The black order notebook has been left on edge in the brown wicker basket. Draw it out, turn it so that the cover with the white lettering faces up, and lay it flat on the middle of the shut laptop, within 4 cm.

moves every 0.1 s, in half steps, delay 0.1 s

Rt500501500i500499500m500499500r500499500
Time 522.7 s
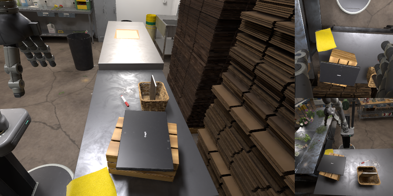C538 R412566363500600500486500599152t500408676i530590678m500590678r470590678e327545366

R508504511502504500500t500509500i500491500m500491500r500491500
R523510524506512501500t500512500i500488500m500488500r500488500
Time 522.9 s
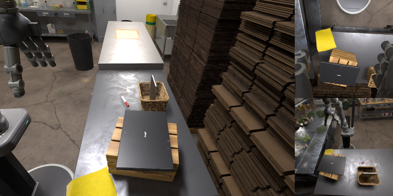C538 R413566364500600501487499599152t500409676i530589678m500589678r470589678e327545366

R533514532508516500500t500511499i500489499m500489499r500489499
R535514534510518500500t500508499i500490499m500490499r500490499
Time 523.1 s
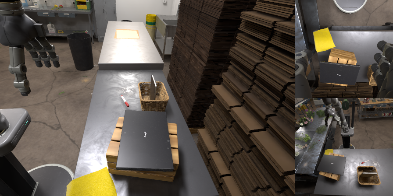C538 R416567367499600503492497600139t500417677i530580679m500580679r470580679e329546364

R535514540512520500500t500507500i500489500m500489500r500489500
R542518547512522498500t500506500i500488500m500488500r500488500
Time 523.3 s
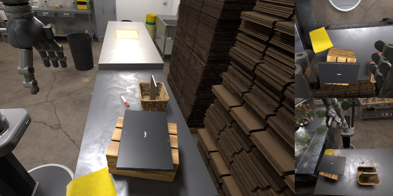C538 R419569371499600507500493600128t500422676i530573678m500573678r470573678e332547362

R552522555514526499500t500507500i500488500m500488500r500488500
R557524560516530499500t500507499i500488500m500488500r500488500
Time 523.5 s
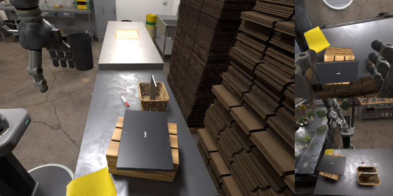C538 R424571376500599511509489599117t500425676i530566678m500566678r470566678e336549360

R559524561518530498500t500508499i500488500m500488500r500488500e546522476
R560524563518530498500t500509500i500488500m500488500r500488500
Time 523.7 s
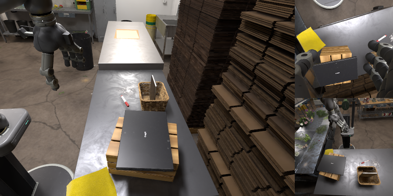C538 R432575385502598519523482596103t500431676i530557678m500557678r470557678e345552356

R562526563518530496500t500510500i500488500m500488500r500488500
R560526563518530496500t500511500i500488500m500488500r500488500
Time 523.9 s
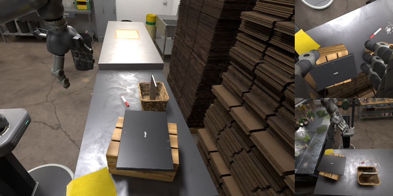C538 R437577391503597523531477592094t500434676i530552678m500552678r470552678e347553356

R558524564518532496500t500511500i500488500m500488500r500488500
R560524563518532498500t500511500i500488500m500488500r500488500
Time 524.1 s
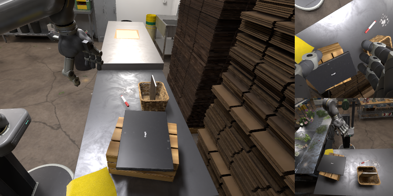C538 R445581400508595529544471585077t500442676i530543678m500543678r470543678e354556355

R560526563518530498500t500510500i500489500m500489500r500489500
R560526563518530496500t500512500i500495500m500495500r500495500e531520494
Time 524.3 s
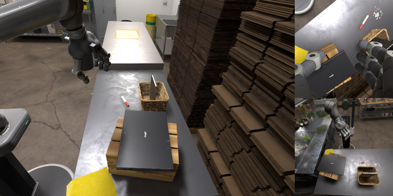C538 R450583405510594532552467579068t500446676i530537678m500537678r470537678e356557356

R559526561518530496500t500512500i500496500m500496500r500496500
R559526561518530496500t500512500
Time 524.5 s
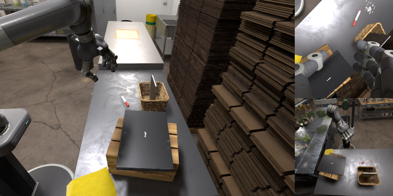C538 R457586412514592536560463571058t500453676i530534678m500534678r470534678e360559356

R560526563518530496500t500507500i500499500m500499500r500499500
R558526564516528497500t500508498i500495499m500495499r500495499
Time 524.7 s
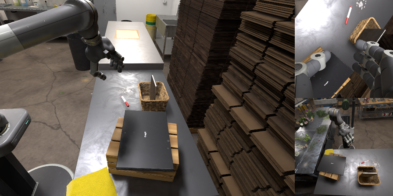C538 R465590421520589541569458559049t500460676i530532678m500532678r470532678e366562357

R558528564516528499500t500504500i500499500m500499500r500499500
R560528563516528499500t500508498i500497499m500497499r500497499
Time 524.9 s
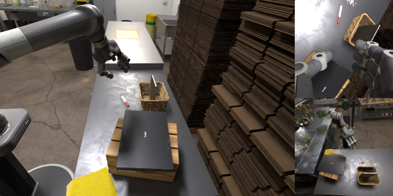C538 R471593429524587543575455549043t500463675i530530678m500530678r470530678e370564360

R559528561516528497500t500516496i500493498m500493498r500493498
R559526561516528497500t500501500i500502500m500502500r500502500
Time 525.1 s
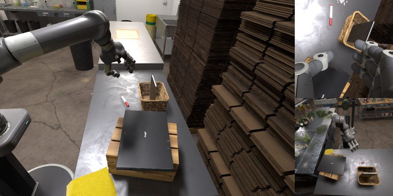C538 R478597436528585545580453538036t500469674i530528677m500528677r470528677e373567362

R557528562516528497500t500497502i500504501m500504501r500504501e532522518
R560530563516528497500
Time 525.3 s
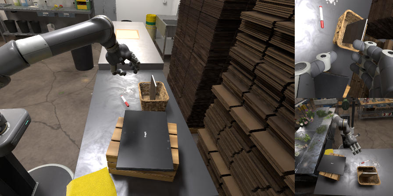C538 R484600443533582546583451527037t500469675i530530677m500530677r470530677e378569365

R560530563516526497500
R557528562514526497500
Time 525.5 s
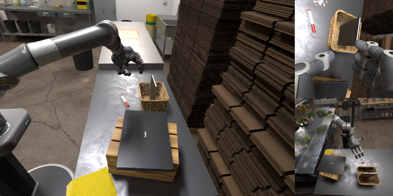C538 R491603450538580547585450516042t500467676i530532678m500532678r470532678e382572369

R559530561514524497500t500499500
R559532561512524498500
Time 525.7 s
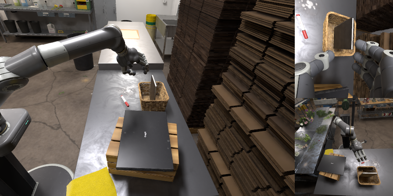C538 R495606455541578547586450508042t500466676i530532678m500532678r470532678e383573372

R559534561512522498500
R557534562512520498500
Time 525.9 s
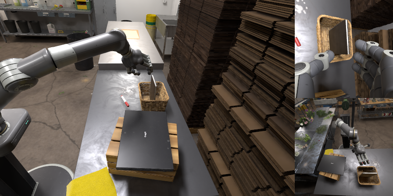C538 R504611464546576547586450497043t500466676i530532678m500532678r470532678e389579381

R554534556510518498500
R551532551507514496500
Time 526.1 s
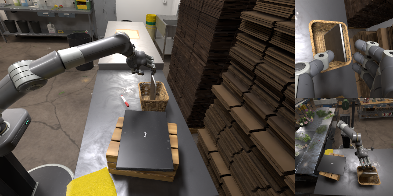C538 R508614469548574547586450491043t500466676i530532678m500532678r470532678e391581385

R543526540504508497500
R530518527502504498500
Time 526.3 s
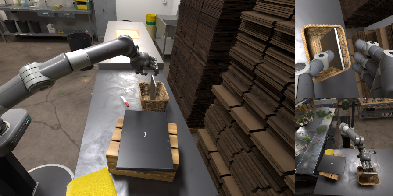C538 R513618475550573546586450486043t500466676i530532678m500532678r470532678e394586392

R519510512
R508502500502502498500
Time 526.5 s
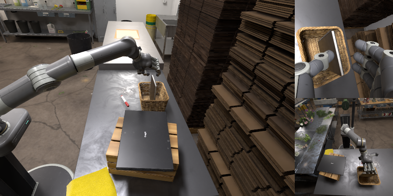C538 R516620478551573546585450485043t500466676i530532678m500532678r470532678e396591398

hold
R500498498
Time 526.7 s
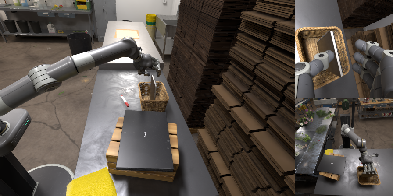C538 R516620478551573546585450484043t500466676i530532678m500532678r470532678e397592399

hold
hold
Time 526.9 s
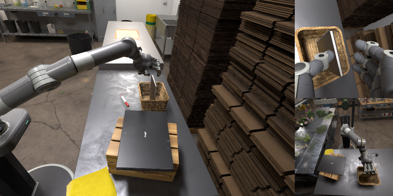C538 R516620478551572546585450484043t500466676i530532678m500532678r470532678e397592398

R502508502
R505522503500498500500
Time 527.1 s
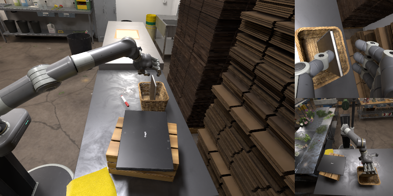C538 R516620478552572546585450484043t500466676i530532678m500532678r470532678e397592398

R509544506498498502500
R513562505499496504500
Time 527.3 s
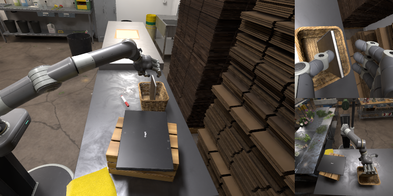C538 R517625478551573546585450485043t500466676i530532678m500532678r470532678e398594399

R512572508e518534490
R511574504
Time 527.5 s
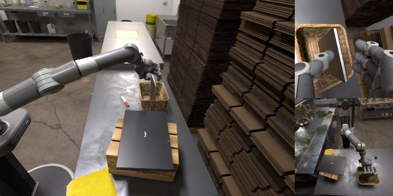C538 R518631479549574547586451487043t500466676i530532678m500532678r470532678e399596399

R506564501
R502546500
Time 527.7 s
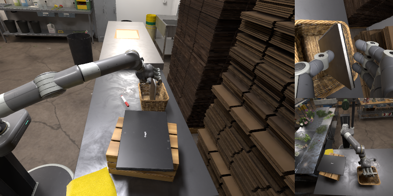C538 R519639479549574547586451487043t500466676i530532678m500532678r470532678e401599397

R500526500
R500510500
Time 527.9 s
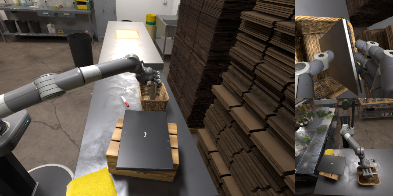C538 R519643479549574547586451487043t500466676i530532678m500532678r470532678e402600395

hold
hold
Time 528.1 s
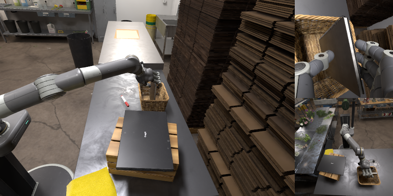C538 R519644480549574547586451486043t500466676i530532678m500532678r470532678e402600395

R500498498t500501500i500499500m500499500r500499500
R495498497498496500500t500505500i500495500m500495500r500495500
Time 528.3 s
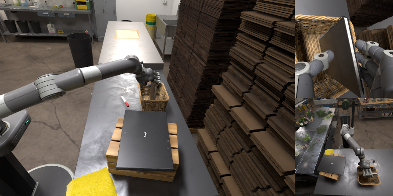C538 R519644480549574547586451487043t500466676i530532678m500532678r470532678e402600395

R489498496498494502500
R479500496498490502500t500505500i500495500m500495500r500495500
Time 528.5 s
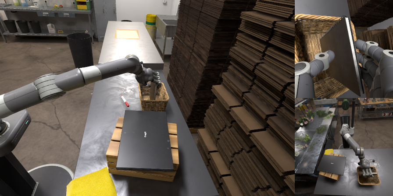C538 R518644479547574547587452489036t500469676i530529678m500529678r470529678e402600394

R471500496497486505500t500505500i500495500m500495500r500495500
R464498493495482505500t500505500i500501500m500495500r500495500
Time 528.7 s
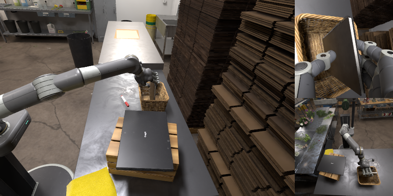C538 R515644479544575549588453494031t500471676i530526678m500526678r470526678e401599392

R462500493495480505500t500505500i500502500m500495500r500495500
R464500493495482505500t500505500m500495500r500495500
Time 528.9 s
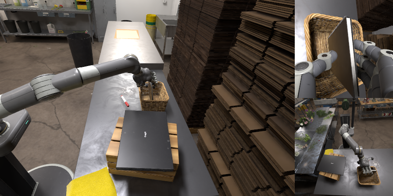C538 R512644478540577550589454500027t500474676i530526678m500524678r470524678e401598391

R468500494495484507500t500501500m500495500r500495500
R477500497497488505500m500495500r500495500
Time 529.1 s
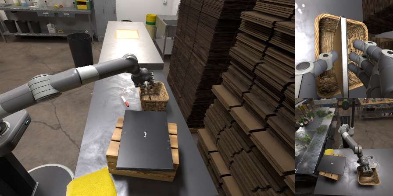C538 R508644477536578551589455506022t500476676i530528678m500521678r470521678e401597388

R485500499498492502500t500499500m500495500r500495500
R489498498498494502500m500495500r500495500
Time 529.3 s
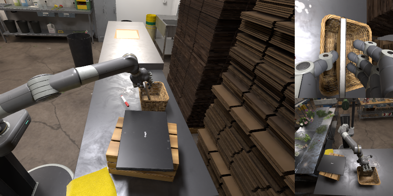C538 R506644477533579552589457510019t500475676i530528678m500518678r470518678e401597388

Rm500495500r500495500
R498500500m500495500r500495500
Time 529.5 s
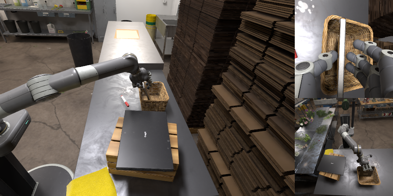C538 R505644477531580552590457512017t500475676i530528678m500515678r470515678e401596387

R498502500m500495500r500495500
R498500498500498500500m500495500r500495500
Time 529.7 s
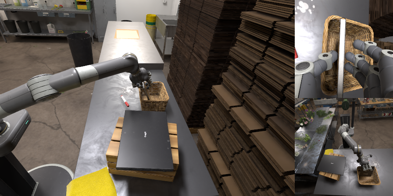C538 R504644477531580552590457512013t500475676i530528678m500511678r470511678e400596387

R498500498m500495500r500495500
Rt500508497i500496499m500498498r500498498
